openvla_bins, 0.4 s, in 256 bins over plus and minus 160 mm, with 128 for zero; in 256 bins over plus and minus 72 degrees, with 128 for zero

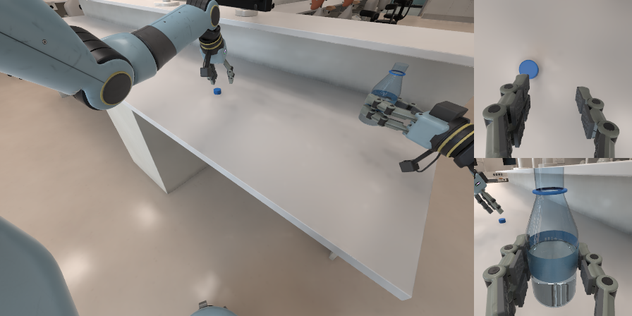R 328 -131 443, -40 -62 67, 92 -28 29, 48. L -52 -283 684, 14 32 94, 96 18 -21, 52. Camera 343, 0 -72 -69

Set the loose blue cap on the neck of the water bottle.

128 128 128 128 128 128 87 111 122 140 127 123 124 128
